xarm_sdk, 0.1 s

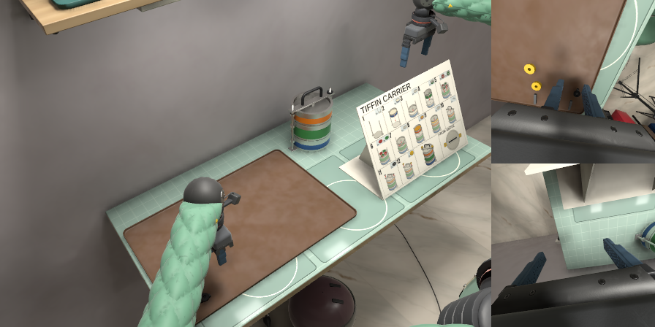R 732 -518 241, 0 0 -100, 1 100 0, 110. L 615 423 110, 0 -1 -100, -100 6 0, 36. Base. Camera 65 690 946, 61 -42 -67, -62 -78 -8
right.set_servo_cartesian([731.9, -518.5, 241.3, 180.0, -0.2, 179.6])
right.set_gripper_position(850)
left.set_servo_cartesian([615.2, 423.5, 109.7, -180.0, -0.5, -93.5])
left.set_gripper_position(276)
base.move(0.0, 0.0, 0.0)

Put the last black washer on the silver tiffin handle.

right.set_servo_cartesian([731.8, -518.2, 241.4, 180.0, -0.2, 179.6])
left.set_servo_cartesian([599.2, 469.4, 93.5, -180.0, 0.0, -93.5])
